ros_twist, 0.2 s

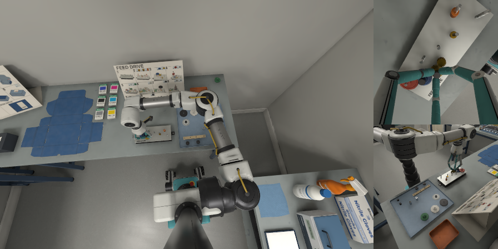R 417 216 860, 0 0 -100, -100 -1 0, 10, tips 0 -9 199, 11 7 199, -10 7 199. Base. Camera 107 -9 1790, 36 -4 -93, -12 -99 0

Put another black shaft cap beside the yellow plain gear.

twist: {linear: {x: 0.000, y: -0.004, z: 0.003}, angular: {x: 0.00, y: 0.00, z: 0.00}}
gripper: {position: 0.000}
thumb: {thumb_x: 0.000, thumb_y: -0.018, thumb_z: 0.005}
index: {index_x: 0.030, index_y: 0.013, index_z: 0.012}
middle: {middle_x: -0.029, middle_y: 0.018, middle_z: 0.014}
cmd_vel: {linear: {x: 0.000, y: 0.000}, angular: {z: 0.00}}
